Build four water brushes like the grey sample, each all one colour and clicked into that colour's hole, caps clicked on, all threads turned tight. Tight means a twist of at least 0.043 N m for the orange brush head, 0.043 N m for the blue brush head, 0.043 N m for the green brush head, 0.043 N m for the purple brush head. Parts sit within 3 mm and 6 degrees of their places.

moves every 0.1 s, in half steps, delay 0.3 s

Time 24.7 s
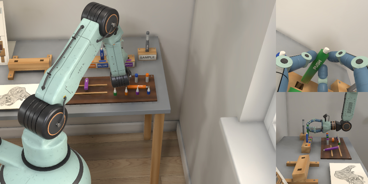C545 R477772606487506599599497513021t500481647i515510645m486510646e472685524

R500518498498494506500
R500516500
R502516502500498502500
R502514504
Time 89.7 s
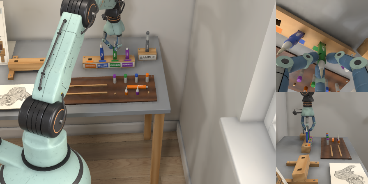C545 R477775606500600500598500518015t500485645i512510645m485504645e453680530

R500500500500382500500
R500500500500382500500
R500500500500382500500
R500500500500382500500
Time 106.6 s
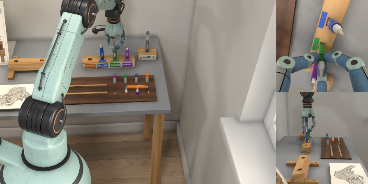C545 R477776607500600500516500599010t500486646i511506646m489506646e453680530

R500500498500602500500t500508496i488495493m509493494
R500500500500600500500t500509496i486495493m509491494
R500500500500602500500t500510495i485495492m509490493
R500500500500602500500i484496492m508489494
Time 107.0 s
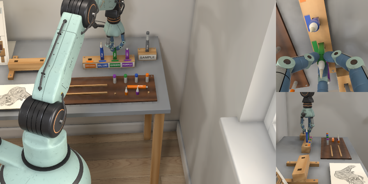C545 R477776606500600500568500573010t500486646i512505646m491508646e453680530

R500500500500602500500t500507497i488499495m503491497
R500500500500602500500i487501495m502490497
R500500500500600500500i487503495m502488496
R500500500500592500500i488504496m503487495
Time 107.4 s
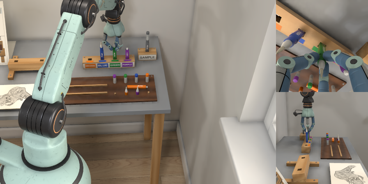C545 R477776606500600500600500505010t500486646i513503646m493509645e453680530

R500500500500582500500
R498500500500568500500t500508496m503485495
R498500498500550500500t501510495i491500496m504483494
R496500500500528500500t501511494i490499495m505482493
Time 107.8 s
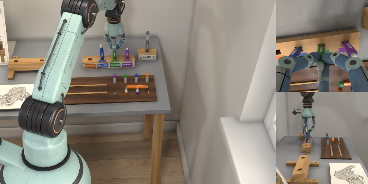C545 R477776607500600500579500438008t500486646i508505645m492510645e454680530

Ri492497496m503483494
R498500502500502500500i494496496
hold
hold
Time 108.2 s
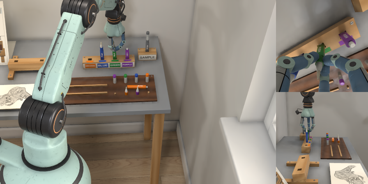C545 R477776606500600500556500417007t500485646i505507644m495509645e454680530

R498500498500460500500
R498500496500422500500i495496497
R498500494500420500500
R499500492500436500500i497495498
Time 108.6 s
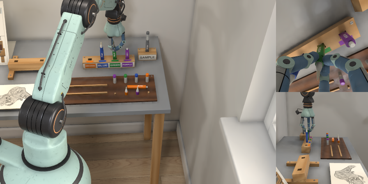C545 R477776606500600500558500419007t500485646i506506644m495509645e454680530

R499502492500460500500
R498502494498480500500i499495499
R498500500
R498502506i501494499
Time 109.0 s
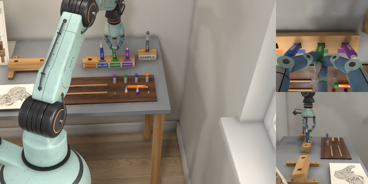C545 R477776606500600501591500458007t500484647i504506644m491506645e454679529

R497502508500496500500
R498502506
R498502504
hold
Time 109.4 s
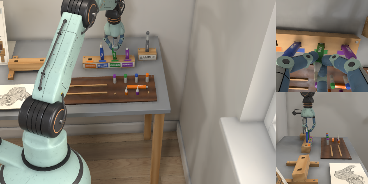C545 R477776606500600500593500463007t500484647i505505644m490506646e454680530

hold
Rt500510495i499499499m506489495
Rt500504499i500499500m502496499
R498500502t500499500i501500500m499500500
Rt500497500i503501500m497501500
Rt500495500i505502500m495502500
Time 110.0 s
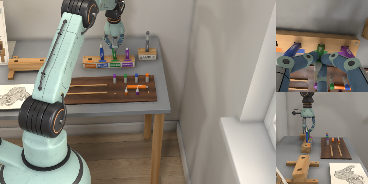C545 R477776607500600500593500464008t500484647i507503644m490507646e454681530

Rt500493500i510506501m492502500
Rt500497500i509506502m492502500
hold
Rm498501501
R500498500i502502501
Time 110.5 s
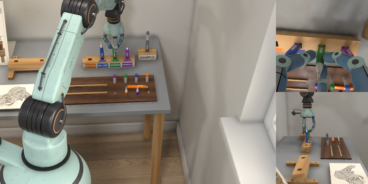C545 R476776607500600500593500464021t500478647i513506645m484510646e453681530

R500494500
R500474500m501500500
R500452498500498500500
R505430490500486500500
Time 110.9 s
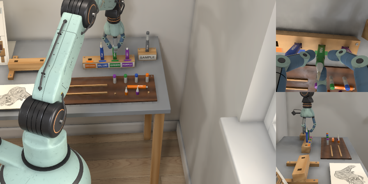C545 R476776607500600500593500464027t500478647i518510646m481511647e453681530

R514418475500472500500
R530432444500454502500
R544456417500438502500
R553478403500426500500
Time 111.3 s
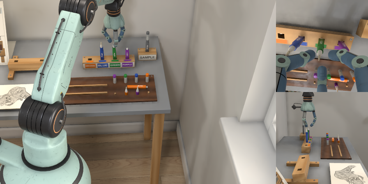C545 R477764606500600500596500471027t500478647i518511647m481511647e453676528

R555492397498418500500
R555500395498412500500
R555502395500408500500
R555506397500408498500
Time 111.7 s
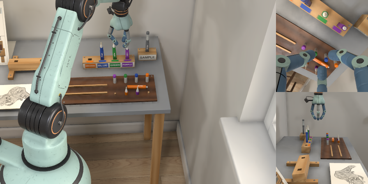C545 R487756587500600501598500519027t500478647i518511647m481511647e454663515

R553516401498410498500
R541550421498416500500
R528584446498422500500
R514596473498434498500
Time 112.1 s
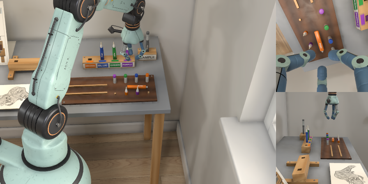C545 R499757565500600501564499577027t500478647i518511647m481511647e456655502

R505592490500448498500
R500574498500466500500
R500554500500480500500
R500528500
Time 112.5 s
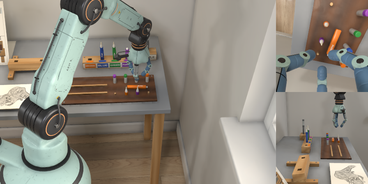C545 R504775555500600500514500599027t500478647i518511647m481511647e461657502

R498508500
R498500500
hold
R500502500
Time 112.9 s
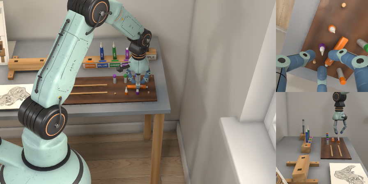C545 R505784555500600500501500600027t500478647i518511647m481511647e465662507

R500516500
R498532500
R498542500
R500546500
R500542500
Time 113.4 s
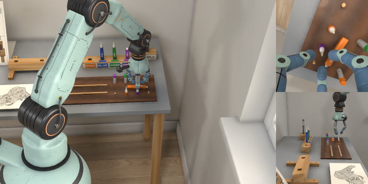C545 R504786555500600500501500600027t500478647i518511647m481511647e465662507

R500532500
R500516500
hold
hold
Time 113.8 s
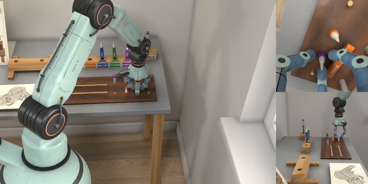C545 R504795555500600500501500600027t500478647i518511647m481511647e468667511

Rt500505500i496497500m505497500
hold
Rt500505500i495497500
Rt500505500i495497500m505497500
Rt500505500i495497500m505497500
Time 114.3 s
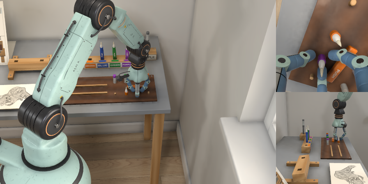C545 R504797555500600500501500600026t500479647i518510647m482511647e469668512

Rt500505500i495497500m505497500
Rt500501499i498499499m502499499
Rt500505497i493496495m507496495
Rt500510494i487493491m513492491
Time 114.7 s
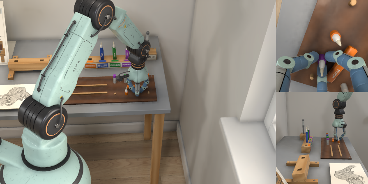C545 R504797555500600500501500600013t500486647i512507647m487507647e469668512

Rt500513493i483491489m517490489
Ri484492491
hold
hold
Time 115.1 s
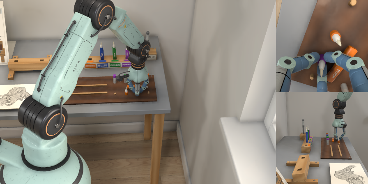C545 R504797555500600500501500600010t500487646i511505646m489507646e469668512

R500476500500492500500i485493491
R500450504500482500500
R497430516500456500500
R492424532500426500500
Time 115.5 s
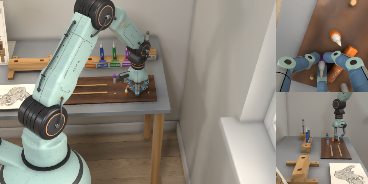C545 R504797555500600500501500600009t500488646i510505646m489507646e469668512

R486432553500404500500
R483450569500394500500
R483468577500390500500
R483478579500390500500
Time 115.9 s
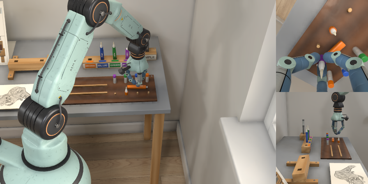C545 R503783558500600500468500595009t500488646i510505646m489507646e464662508

R483482579500390500500
R483484577502390500500
R483482579502390500500
R480482583502392500500
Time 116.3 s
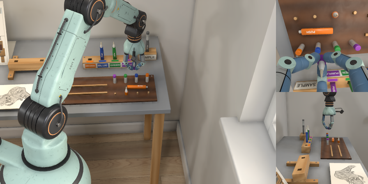C545 R499775574500600500409501542009t500488646i510505646m489507646e462665513

R480482585502398500500
R481486581502412500500i484494491m516489490
R483494567500436500500
R489502551500458500500
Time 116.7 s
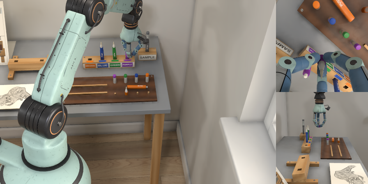C545 R495771592500600500408500462009t500488646i510505646m489507646e461672521

R494502528502478500500
hold
hold
hold
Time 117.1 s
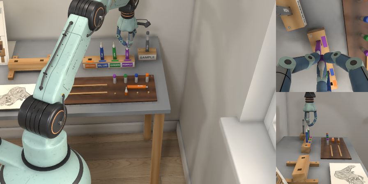C545 R492769606500600499438500421009t500488646i510505646m488506646e460683530

R500512500
R500520500
R500522498
R500518498
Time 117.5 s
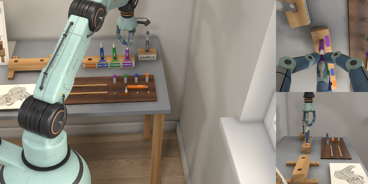C545 R491769607500600500441500419009t500488646i510505646m488506646e460684530

R500514498m517490489
R500510500
R500508500
R500508500
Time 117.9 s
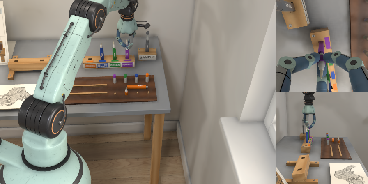C545 R491773607500600500441500420009t500488646i510505646m488506646e460685530

R500506500
hold
hold
R500504500500550500500
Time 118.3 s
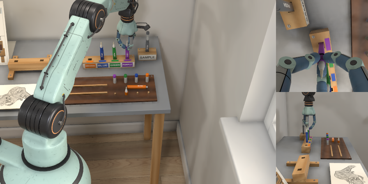C545 R491775607500600500441501420009t500488646i510506646m488506646e460685531

R500504500500600500500
R500504500498616502500
R500504500498620502500
R500504500498620500500
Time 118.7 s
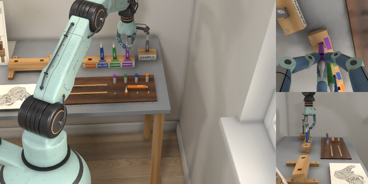C545 R491775607500600501423501437009t500488646i510505646m489506646e460685531

R500504500498620500500
R500504500500620500500
R502504500500620500500
R500504500498620500500
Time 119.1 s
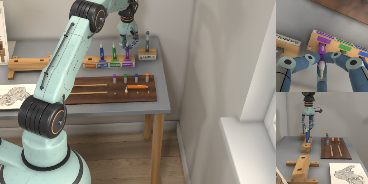C545 R491775607500600500402500520009t500488645i510505646m489506646e460686531

R500504500498620500500
R500504500498620500500
R500504500500620502500
R502504500500620502500
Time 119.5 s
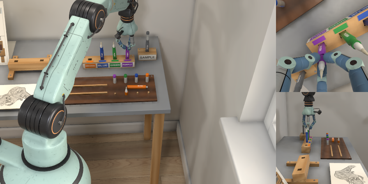C545 R491775607501600500454500589009t500488646i510505646m489506646e460686531

R502504500498618500500
R500504500498620500500
R500504500500620500500
R500504500500620500500
